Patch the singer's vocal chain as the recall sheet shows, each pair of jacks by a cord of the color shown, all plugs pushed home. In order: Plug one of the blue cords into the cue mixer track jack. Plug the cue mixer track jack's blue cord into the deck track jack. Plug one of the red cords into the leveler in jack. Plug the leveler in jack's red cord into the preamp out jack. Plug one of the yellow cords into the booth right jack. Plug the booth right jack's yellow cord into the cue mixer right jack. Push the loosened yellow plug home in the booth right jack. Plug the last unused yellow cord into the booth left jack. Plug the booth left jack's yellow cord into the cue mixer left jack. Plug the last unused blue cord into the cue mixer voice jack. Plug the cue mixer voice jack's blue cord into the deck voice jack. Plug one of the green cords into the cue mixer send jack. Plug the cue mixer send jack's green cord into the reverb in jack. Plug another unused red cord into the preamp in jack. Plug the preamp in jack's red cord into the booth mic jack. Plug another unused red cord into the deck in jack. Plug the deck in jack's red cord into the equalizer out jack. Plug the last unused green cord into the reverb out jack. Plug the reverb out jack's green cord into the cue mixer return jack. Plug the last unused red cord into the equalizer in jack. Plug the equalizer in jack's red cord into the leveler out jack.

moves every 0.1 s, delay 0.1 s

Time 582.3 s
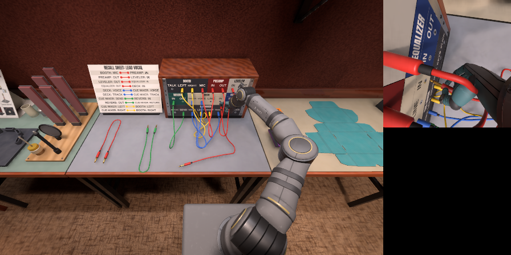C549 R540641408431542560545589490002t513529590i515548593m505538552e577596305 E500549

hold
hold
R500500500502497500500
R500501501504494500500
R500502502505492500500
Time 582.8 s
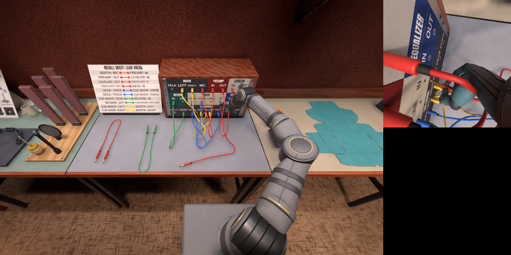C549 R540641408431541559545589491002t513529590i515548593m505538552e577596305 E500549

R500502502505491500500
R500501504
R500500506502496500500
R500499508
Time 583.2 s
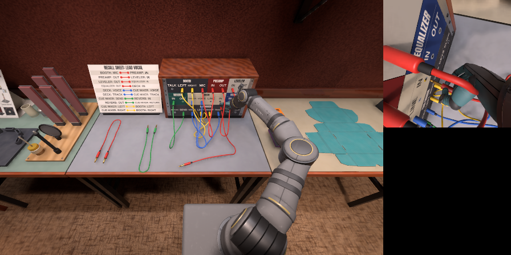C549 R540642409426539555546589499002t513529590i515548593m505538552e578598304 E500549

R500499508
R500499507
R500500506
R500500504
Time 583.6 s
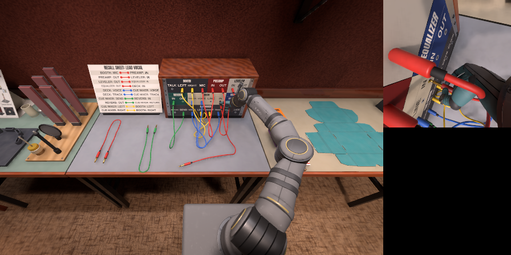C549 R540641411425538554546589501002t513529590i515548593m505538552e576600306 E500549

hold
R500499501
hold
hold
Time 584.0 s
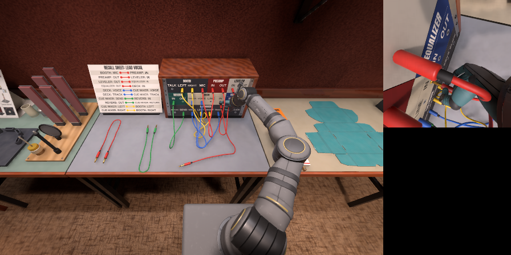C549 R540641412425538554546589501002t513529590i515548593m505538552e575600307 E500549

R500499502
R500500503
R500500506
R500500507
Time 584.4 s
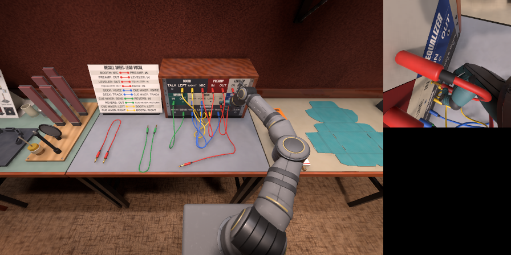C549 R539641413425538554546589501002t513529590i515548593m505538552e575600308 E500549

R500499509t502507497i501492496
R500499509t502508497i501491495
R500500509t503509496i502490494
R500500507t503510496i502489494
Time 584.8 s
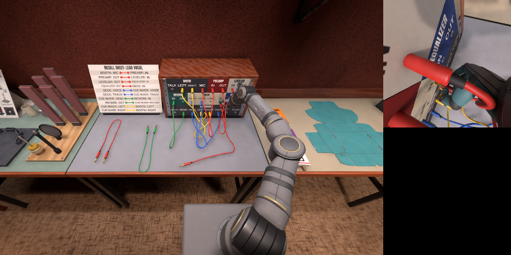C549 R540641415425538555546589501002t513529590i515548593m505538552e572601310 E500549

R499500505t503511495i503488493
R500500505
hold
hold
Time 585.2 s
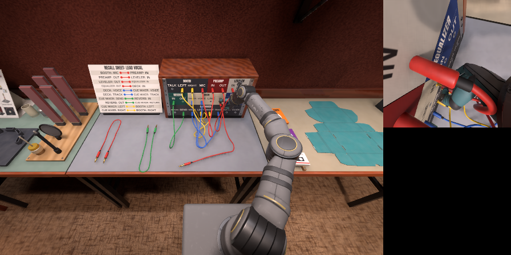C549 R540641417426538555546589501001t513529590i515548593m505538552e571601311 E500549

hold
R500500502t502509496i502490495
Rt501503499i501497499
R500500501t500499500i500501500
Rt500498500
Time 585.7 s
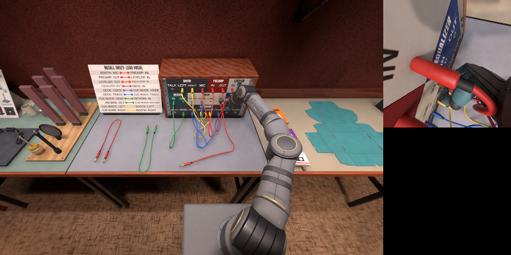C549 R540641417426538555546589501002t512529590i515549593m505538552e571601311 E500549

Rt500498500i499502499
R499501500t500497500i499502500
R499501495t500494500i499507499m500500502
R499501489t501494501m500499505
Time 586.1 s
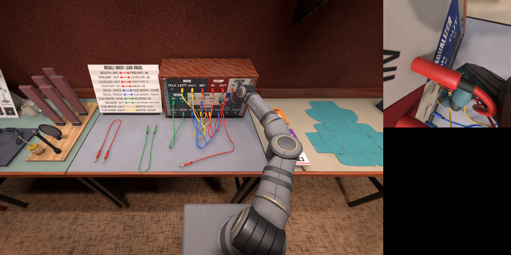C549 R540641416426538555546589501006t512526590i515552593m505538552e571601310 E500549

R499501482t502497500m500499507
R499500478m500499506
R499500479m500500505
R500500483
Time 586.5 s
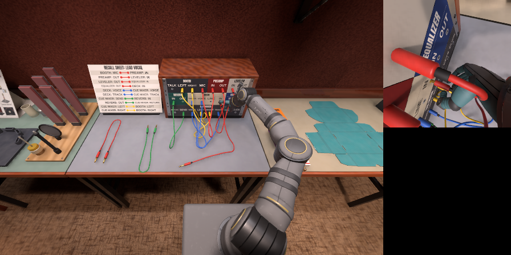C549 R539641411425538555546589501012t514522590i514557592m505536559e576600307 E500549

hold
R500500495m500500501
hold
hold
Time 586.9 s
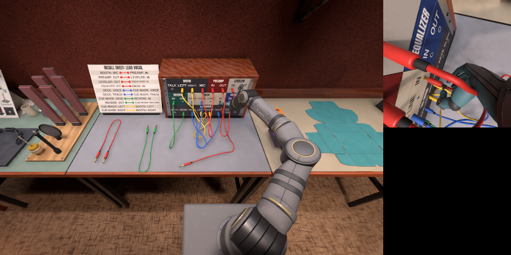C549 R539642407425538554546589501012t514522590i514557592m505536562e579598303 E500549

hold
R500499500
hold
hold
Rt500503500i500497500
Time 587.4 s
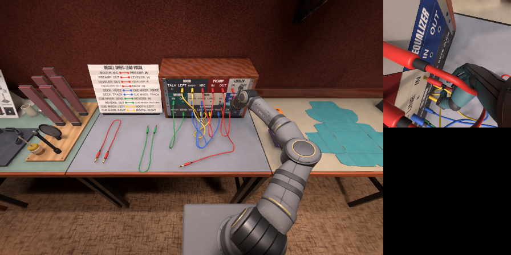C549 R539641407425538554546589500012t514522590i514557592m505536562e580598303 E500549

Rt501505500i501495500
Ri501495500
Ri500495500
Rt500501500i501495500
Rt500501500i501495500
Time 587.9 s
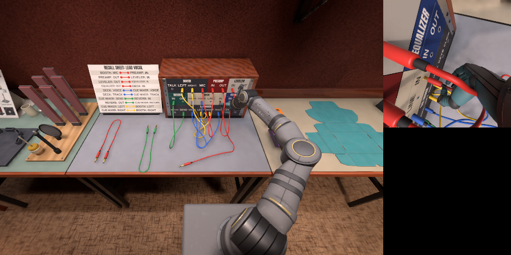C549 R539641407425538554546589501005t515527590i515552592m505536562e580598303 E500549

Rt500502500i501494500
Rt500502500i501495499
Rt500503500i501495499
Rt499504500i500495499
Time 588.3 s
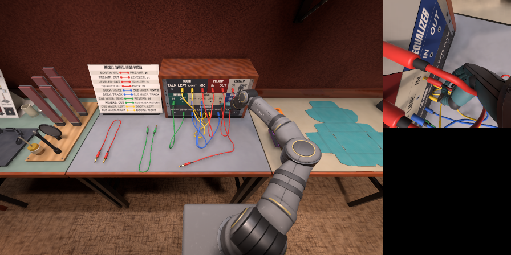C549 R539642407425538554546589500000t515528590i516546592m505536562e580598303 E500549

Rt500504500i500495499
Rt499505500i500495498
Rt500503498i501496497
Rt501510494i502490493m500500498
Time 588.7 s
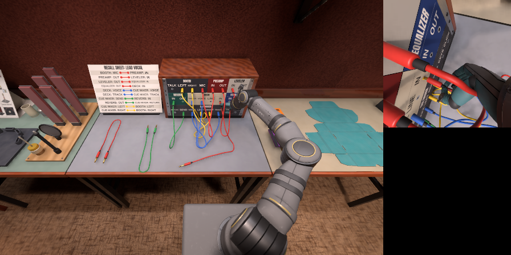C549 R539641407425538554546589500000t515530592i516544593m505536562e580598303 E500549

Rt502516490i504485488m500500497
Rt502517489i503483487
Rm500500497
Rt502516490
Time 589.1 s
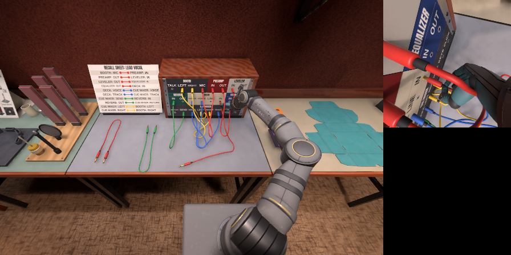C549 R539641407425538554546589500000t515531590i516543592m505536559e580598303 E500549

Ri503484488m500500497
hold
Rm500500497
hold
Rm500500498
Rm500501498
hold
R500500503m500501499
R500500506
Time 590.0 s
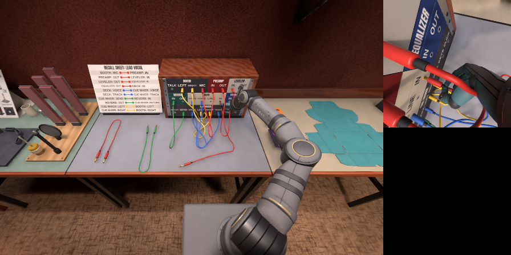C549 R539641407425538554546589500000t515531590i516543592m505537553e580598303 E500549

R500500510
R500499513
R500499516
R500499517
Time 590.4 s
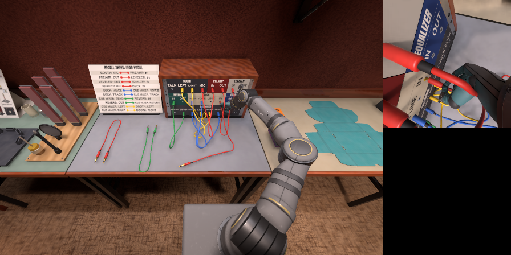C549 R539642409425538554546589500000t515531590i516543592m505538553e578599306 E500549

R500500514
R500500513
R500500513
hold
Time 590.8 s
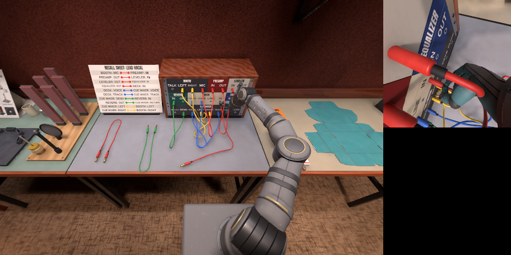C549 R539642412425539554546589500000t515531590i516543591m505538553e575600309 E500549

hold
R501500513
hold
Ri503484490
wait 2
R501499509
R501502504500500500500
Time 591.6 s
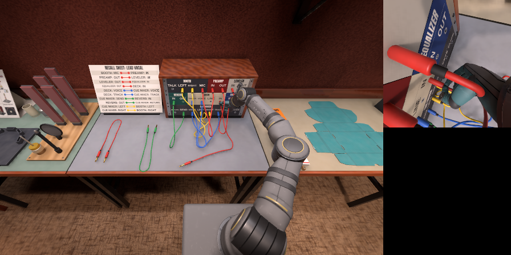C549 R539642413425539554546589500000t515532590i516543591m505538553e575600310 E500549

hold
hold
hold
Ri503485489
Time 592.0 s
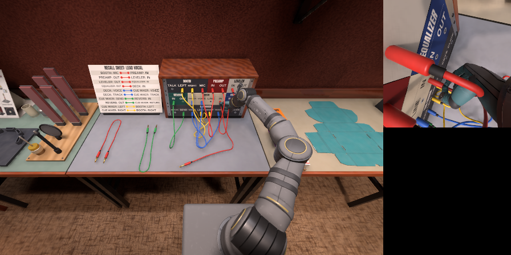C549 R539642412425539554546589500000t515531590i516543591m505538553e576600308 E500549

R500501505t502514492i503487491m500500501
Rt500505497i500498496m500499504
Rt500494501i499510500m500499507
Rt499490502i498514500m500499505
Rt500488502i498514501
Rt501489502m500500502
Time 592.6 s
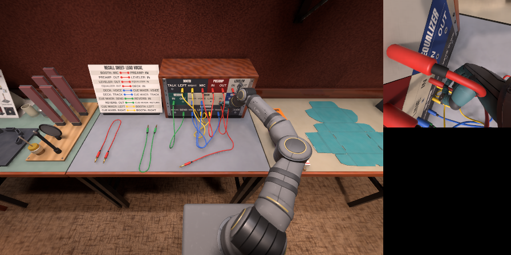C549 R539642412425539554546589500003t513528589i515550590m505536559e576600307 E500549

Rt502491501i499503500m500500504
Ri500499500
Rt501498500
hold
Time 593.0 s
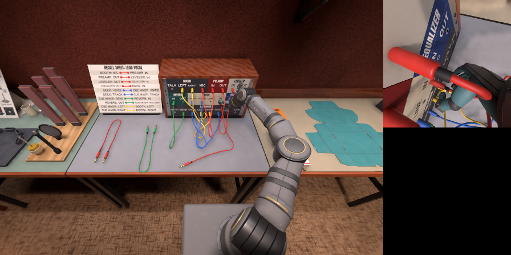C549 R539642412425539554546589500018t514517591i514558591m505536562e575600307 E500549

Rt500501500
Rt500502500
R502499499t500502500
R504498497t500502500
R508496495t500502499
R513493492t499502499
R523491490t499502500
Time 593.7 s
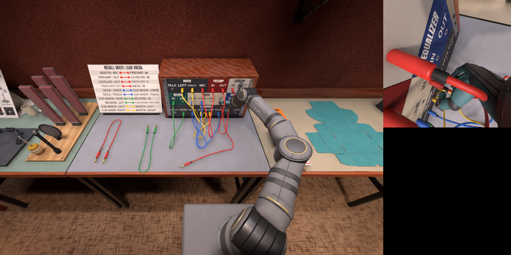C549 R540642411425539554546589500015t515520591i514558591m505536563e576600306 E500549

R533489488
R545489486
R553488484
R556486479
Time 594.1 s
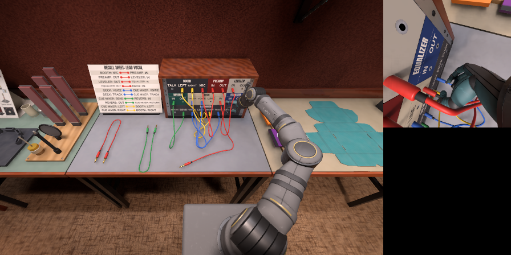C549 R549639408425539554546589500013t514521591i514558591m505536563e581598302 E500549

R555483474
R551479467
R544475461
R534471455
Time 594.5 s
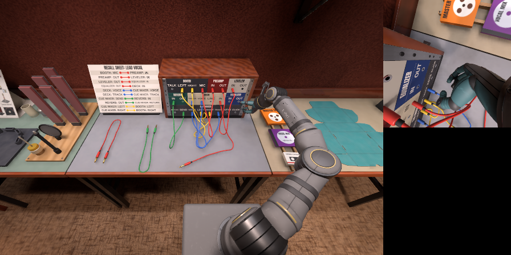C549 R567634400425539554546589500013t514521591i514558591m505536563e588597294 E500549

R521469450
R507467447
R495468446
R487470449
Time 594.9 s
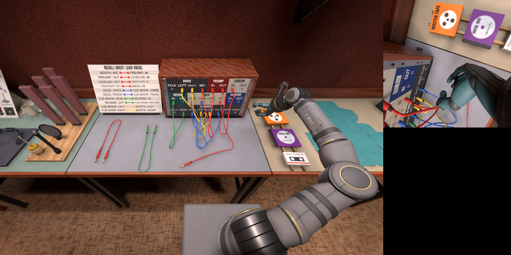C549 R576624384426539554546589500013t514521591i514558591m505536563e596592279 E500549

R485473454
R486478462
R489483470
R492488480
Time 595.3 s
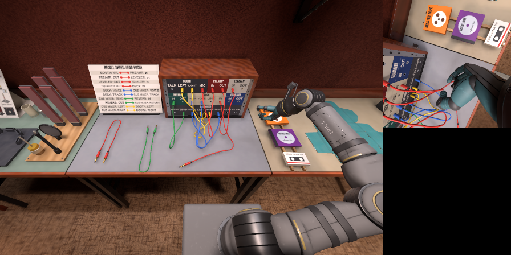C549 R572615369426539555546589500013t514521591i514558591m505536563e598586264 E500549

R496493489
R498497496
hold
hold
